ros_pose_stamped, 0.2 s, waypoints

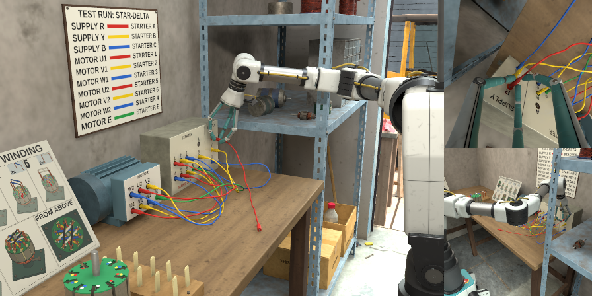R 721 -511 138, 36 -2 -93, -8 100 -5, 16, tips 0 -13 200, 13 8 200, -13 8 199. Base. Camera 74 900 533, 40 -88 -27, -91 -41 -1
pose: {position: {x: 0.7214, y: -0.5109, z: 0.1376}, orientation: {x: -0.044, y: 0.982, z: -0.019, w: 0.181}}
gripper: {position: 0.0160}
thumb: {thumb_x: 0.0000, thumb_y: -0.0127, thumb_z: 0.1999}
index: {index_x: 0.0128, index_y: 0.0079, index_z: 0.1996}
middle: {middle_x: -0.0134, middle_y: 0.0078, middle_z: 0.1995}
base: {forward: 0.0000, left: 0.0000, turn_left: 0.000}

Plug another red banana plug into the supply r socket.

pose: {position: {x: 0.7218, y: -0.5098, z: 0.1365}, orientation: {x: -0.045, y: 0.983, z: -0.018, w: 0.179}}
gripper: {position: 0.0119}
thumb: {thumb_x: 0.0000, thumb_y: -0.0143, thumb_z: 0.1994}
index: {index_x: 0.0091, index_y: 0.0048, index_z: 0.1994}
middle: {middle_x: -0.0100, middle_y: 0.0054, middle_z: 0.1997}
base: {forward: 0.0000, left: 0.0004, turn_left: 0.000}
